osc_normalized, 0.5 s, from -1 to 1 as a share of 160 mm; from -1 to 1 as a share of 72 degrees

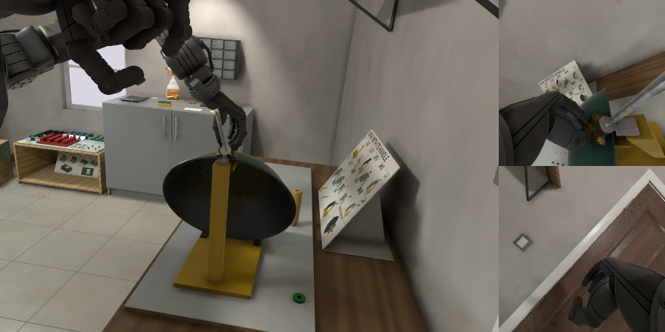R 602 -279 509, 64 0 -77, 77 0 64, 11, tips 14 23 91, 14 56 92, 5 36 62, -8 34 55, -17 33 50. L 564 216 316, 0 0 -100, -85 -52 0, 11, tips 12 -28 104, 18 -53 105, 4 -52 105, -10 -52 102, -24 -54 92. Base. Camera 701 -532 538, -11 94 -33, 99 15 8

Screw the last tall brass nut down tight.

[0.000, -0.002, -0.001, 0.000, 0.000, 0.000, 0.73, 0.000, 0.000, 0.000, 0.000, 0.000, 0.000, 0.000, 0.000, 0.000, 0.000, 0.000, 0.000, 0.000, 0.000, 0.000, 0.003, -0.003, -0.008, 0.000, 0.001, -0.177, 0.94, 0.008, -0.027, 0.000, 0.000, 0.032, -0.001, 0.000, 0.031, 0.000, 0.000, 0.032, 0.000, 0.002, 0.044, -0.003, 0.000, 0.000, 0.000]
